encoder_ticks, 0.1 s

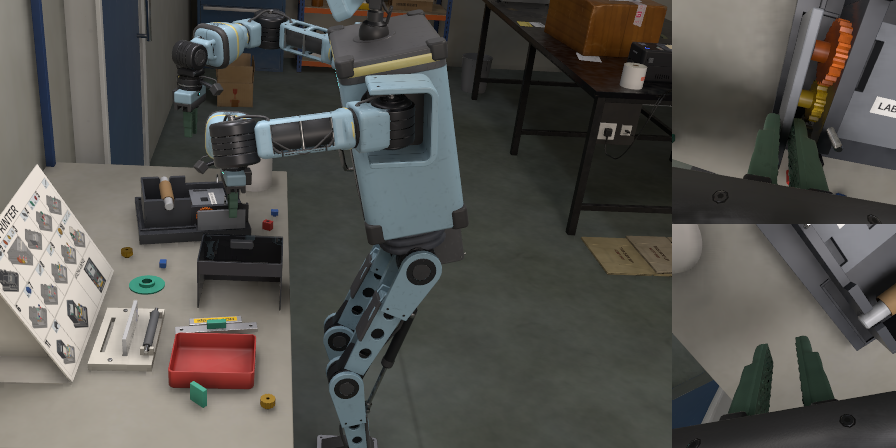R joints 111 42 -99 96 94 -84 -110, 499 -222 199, 0 0 -100, 27 96 0, 22. L joints 99 16 -106 106 80 -75 104, 371 20 77, 0 0 -100, 20 -98 0, 10. Torso joints 489. Base. Camera 283 1873 959, -9 -89 -44, -100 6 7
3305,2524,920,3144,3119,1087,795,22,3173,2228,840,3255,2955,1197,3231,10,489,0,0,2048

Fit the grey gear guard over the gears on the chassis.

3305,2524,920,3144,3119,1087,795,30,3173,2228,841,3255,2955,1197,3230,18,489,0,0,2048
